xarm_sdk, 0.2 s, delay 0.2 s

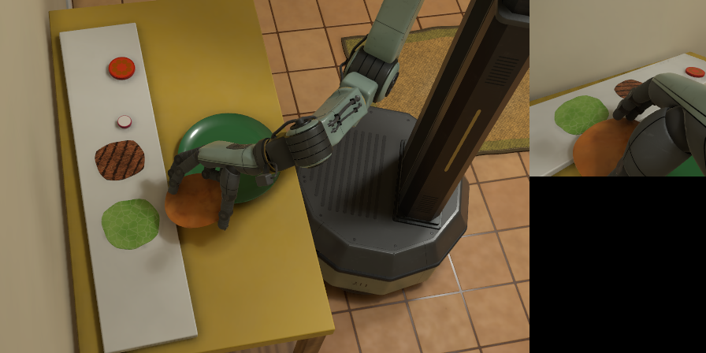R 436 526 67, 30 47 -83, 88 -48 4, 105, tips 19 -9 149, 30 108 151, 9 122 150, -14 52 67. Camera 293 1211 1423, 2 -49 -87, -98 -17 8
arm.set_servo_cartesian([435.7, 526.4, 67.0, 177.2, -33.8, 62.7])
arm.set_gripper_position(773)
arm.move_thumb(19.3, -9.0, 148.6)
arm.move_index(30.2, 107.7, 150.7)
arm.move_middle(8.6, 122.2, 150.2)
arm.move_ring(-14.1, 52.1, 67.1)

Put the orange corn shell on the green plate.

arm.set_servo_cartesian([407.7, 438.9, 60.8, 176.6, -32.9, 62.3])
arm.set_gripper_position(664)
arm.move_thumb(17.9, -3.0, 149.7)
arm.move_index(30.2, 108.1, 150.7)
arm.move_middle(8.6, 113.5, 150.3)
arm.move_ring(-14.1, 52.2, 67.1)
